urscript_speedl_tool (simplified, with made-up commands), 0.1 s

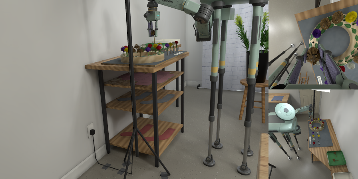R 131 74 1616, 0 100 0, -72 0 69, 31. Base. Camera 1130, -2 28 96, 100 6 0

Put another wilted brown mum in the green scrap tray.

speedl(in_tool([-0.045, 0.037, 0.004, 0.01, -0.05, -0.09]), a=5)
rq_move(194)
set_base([0.000, 0.000, 0.00])
